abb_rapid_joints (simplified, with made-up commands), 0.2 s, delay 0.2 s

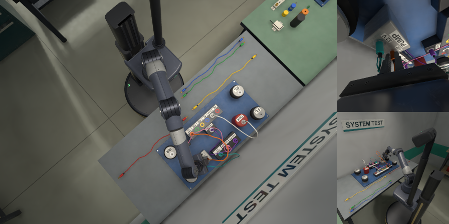R joints 25 68 33 35 83 -99, 699 -157 96, 22 53 -82, -93 37 -1, 12. Torso joints 500. Base. Camera 466 -250 1370, -10 10 -99, 68 73 0
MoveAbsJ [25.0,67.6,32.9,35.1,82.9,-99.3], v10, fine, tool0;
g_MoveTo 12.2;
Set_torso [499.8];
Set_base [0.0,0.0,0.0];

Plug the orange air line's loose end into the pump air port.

MoveAbsJ [24.9,67.7,32.8,35.1,82.9,-99.2], v10, fine, tool0;
g_MoveTo 26.2;
Set_base [-0.1,0.1,0.0];
